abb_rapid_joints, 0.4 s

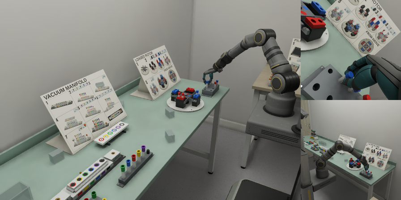R joints 40 38 7 93 45 24 -73, 534 -237 872, 1 0 -100, 100 1 1, 5, tips 13 30 104, 20 50 106, 5 46 105. Torso joints 531. Base. Camera 2 1340 1523, 48 -76 -43, -85 -53 -1
MoveAbsJ [39.7,38.3,6.9,92.8,44.5,24.1,-73.0], vmax, fine, tool0;
g_MoveTo 4.9;
Set_thumb [12.5,30.3,104.3];
Set_index [20.3,49.6,105.7];
Set_middle [5.1,46.0,105.2];
Set_torso [530.9];
Set_base [0.0,0.0,0.0];

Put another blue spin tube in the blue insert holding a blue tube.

MoveAbsJ [30.2,23.3,0.1,96.4,35.6,31.9,-56.4], vmax, fine, tool0;
g_MoveTo 0.0;
Set_thumb [13.3,34.4,103.4];
Set_index [19.6,46.2,104.7];
Set_middle [5.0,45.3,104.6];
Set_base [0.0,-0.2,0.0];
